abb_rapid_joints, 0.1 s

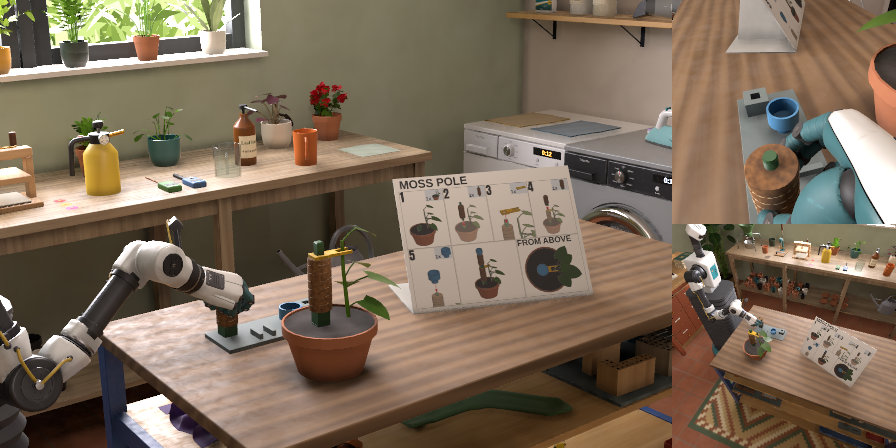R joints 13 13 117 12 -75 58, 528 -251 936, 40 50 -77, 79 -61 1, 37, tips 15 20 124, 24 73 126, 6 72 125, -10 40 62, -21 40 56. Torso joints 328. Base. Camera -529 -1811 1636, 63 73 -28, 75 -66 -2
MoveAbsJ [13.3,13.0,117.4,12.0,-75.3,58.2], vmax, fine, tool0;
g_MoveTo 36.9;
Set_thumb [15.1,20.2,124.2];
Set_index [24.1,72.5,125.6];
Set_middle [6.0,71.6,125.1];
Set_ring [-9.9,40.1,62.3];
Set_little [-21.0,39.6,56.4];
Set_torso [327.7];
Set_base [0.0,0.0,0.0];

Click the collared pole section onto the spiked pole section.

g_MoveTo 22.3;
Set_thumb [17.1,45.2,118.2];
Set_index [22.4,58.3,121.6];
Set_middle [6.0,60.4,121.2];
Set_ring [-9.8,40.0,58.4];
Set_little [-21.1,40.6,53.6];
